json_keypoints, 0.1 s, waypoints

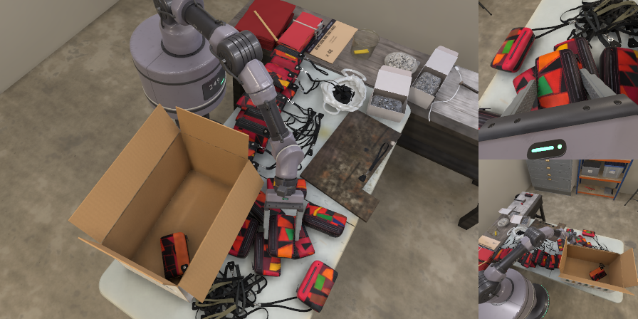R 659 -372 51, 34 -62 -71, -87 -49 2, 84. Camera 749 -745 1127, -28 43 -86, 85 53 -1
{"arm": {"points": [618.4, -297.4, 135.6, 704.0, -346.5, 49.8, 613.4, -398.0, 52.1]}}

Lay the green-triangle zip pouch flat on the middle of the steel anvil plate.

{"arm": {"points": [618.5, -297.1, 136.0, 702.6, -347.1, 50.2, 615.2, -396.8, 52.4]}}
